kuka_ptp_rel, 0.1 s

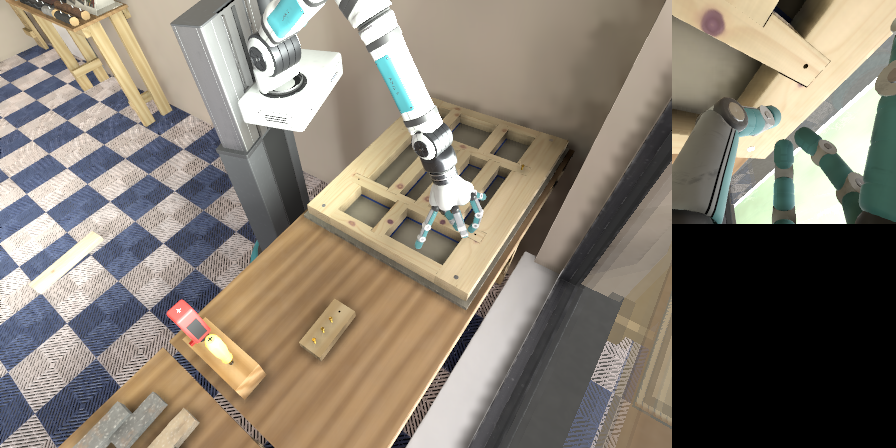R joints 22 40 105 2 8 10, 651 -236 109, 42 -16 -89, 73 -52 44, 20, tips 0 -18 147, 111 -36 131, 10 15 147, -11 14 147, -113 -37 129. Torso joints 732. Base. Camera 664 -886 900, -32 55 -77, 92 37 -11

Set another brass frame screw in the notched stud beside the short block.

PTP_REL {A1 2.31, A2 -0.07, A3 0.43, A4 2.22, A5 -0.60, A6 -4.31}
